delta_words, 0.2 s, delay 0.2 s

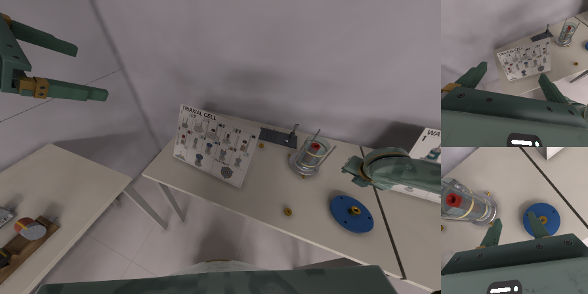R 490 464 286, 41 83 38, 69 -1 -72, 56. L -246 100 278, 42 56 71, 62 39 -68, 110. Base. Camera 1512, 0 73 68, 100 0 0

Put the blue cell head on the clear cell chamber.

R right 34 down 75 near 67 tipnear 1 ccw 12 L right 0 tipaway 0 B500500500
